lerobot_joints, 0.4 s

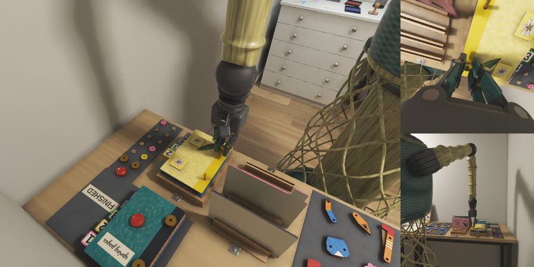R joints 119 -9 6 117 -26 -2 3, 587 -116 900, 0 0 -100, 56 -83 0, 15. Torso joints 844. Base. Camera 834 220 1375, -31 -62 -72, -91 42 3
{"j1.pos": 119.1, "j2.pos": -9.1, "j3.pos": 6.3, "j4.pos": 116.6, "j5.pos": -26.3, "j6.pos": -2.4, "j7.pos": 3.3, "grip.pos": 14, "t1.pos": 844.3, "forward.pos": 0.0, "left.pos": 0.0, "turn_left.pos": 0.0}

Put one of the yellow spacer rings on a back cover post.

{"j1.pos": 117.2, "j2.pos": -9.8, "j3.pos": 5.6, "j4.pos": 115.6, "j5.pos": -26.1, "j6.pos": -1.3, "j7.pos": 3.4, "grip.pos": 11, "t1.pos": 844.4, "forward.pos": 0.3, "left.pos": 0.0, "turn_left.pos": 0.0}
